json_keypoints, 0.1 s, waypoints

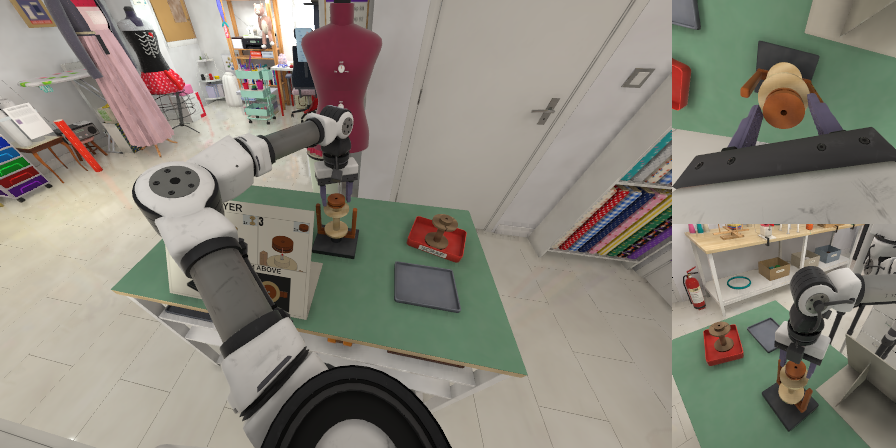R 779 118 198, 0 -1 -100, -43 90 0, 63. Camera 251 16 612, 71 14 -69, 19 -98 0
{"arm": {"points": [779.7, 118.6, 318.4, 797.4, 80.2, 198.6, 761.6, 155.5, 198.2]}}

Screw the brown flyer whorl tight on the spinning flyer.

{"arm": {"points": [779.8, 118.0, 318.0, 818.2, 102.2, 197.9, 740.8, 133.2, 198.1]}}
